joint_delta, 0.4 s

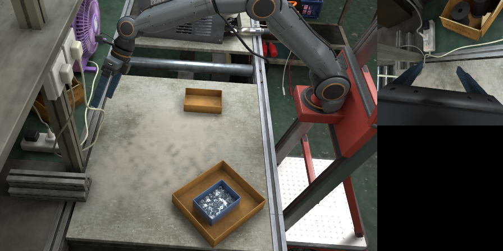R joints -2 39 73 29 47 1, 888 120 897, 37 37 -85, -17 -88 -45, 111. Torso joints 477. Camera 569 1082 1834, 1 -68 -74, -100 -6 4

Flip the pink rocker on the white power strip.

R506488511492511502517
